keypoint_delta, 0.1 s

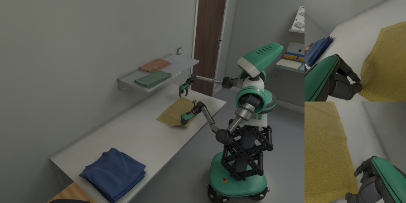R 295 1121 1905, 1 100 1, -97 2 -25, 28, tips 15 17 125, 15 76 125, 6 44 74, -10 40 66, -21 39 60. L 238 1120 1433, -16 99 -3, 97 16 18, 0, tips 15 -35 125, 17 -50 125, 6 -45 63, -10 -43 56, -22 -42 51. Base. Camera 1170, -1 53 85, 100 2 0

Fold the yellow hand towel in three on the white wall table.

R500500500495500499504500501t500500500i500500500m500500500l499500500 L504500522504501502495500502t502474489i505527486m500500500r500500500l500500500 B501504517
